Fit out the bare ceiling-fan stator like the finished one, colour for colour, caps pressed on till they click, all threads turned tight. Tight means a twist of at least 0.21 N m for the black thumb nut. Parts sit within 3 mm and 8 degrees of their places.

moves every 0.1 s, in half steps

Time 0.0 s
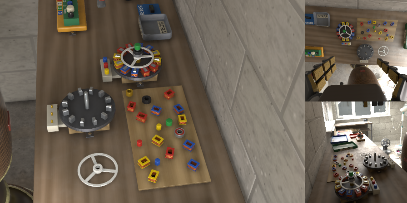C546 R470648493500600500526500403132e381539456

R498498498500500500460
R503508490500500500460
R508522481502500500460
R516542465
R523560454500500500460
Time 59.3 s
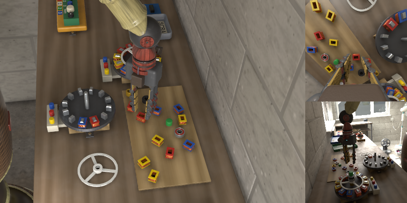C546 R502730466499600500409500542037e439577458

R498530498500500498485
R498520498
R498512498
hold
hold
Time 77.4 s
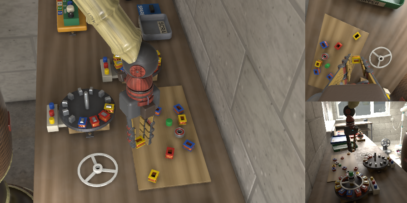C546 R499721433500600500417500444027e433570440

R448480593500510500500
R446484593502512500500
R444488591502512500500
R444492591502510502500
R446496591502510502500
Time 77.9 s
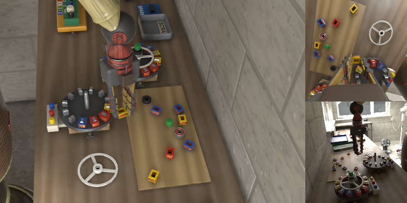C546 R486718457500600499412500452027e424564452

R451498585502510500500
R456502576502508500500
R466506557502506500500
R474508539
R486504521
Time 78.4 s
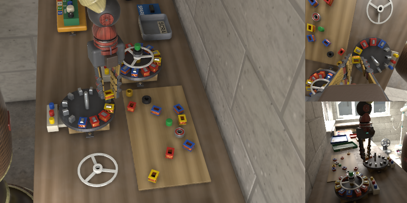C546 R476719474500600499410500457027e420562461

hold
R498498500
hold
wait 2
R500496498
R500496496
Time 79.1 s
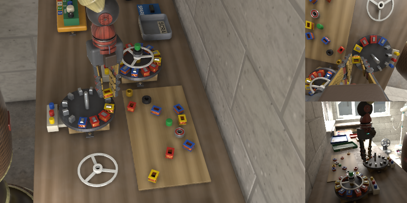C546 R476719475500600500410500457027e420563461

hold
R498498496
hold
hold
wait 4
R500502498500502500500
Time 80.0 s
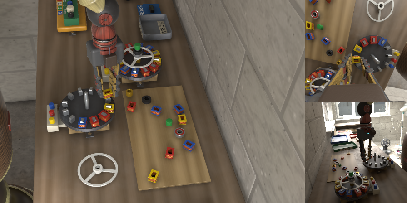C546 R476719475500600500410500457027e420563461

R500506498
R498512498
R498514498
R498520498
R498522498
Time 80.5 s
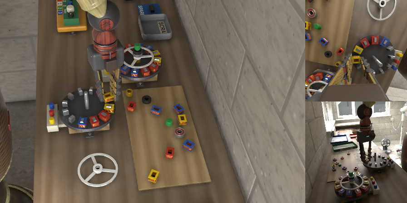C546 R476724475500600500409500458027e422565462

R498518498
R498510498500500500510
R498502500500500500506
hold
hold
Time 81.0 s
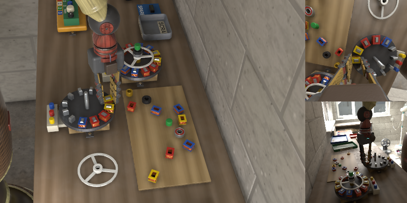C546 R476726475500600500409500458030e424567462

R498498498
hold
hold
hold
R498478498
R502462498500502500500
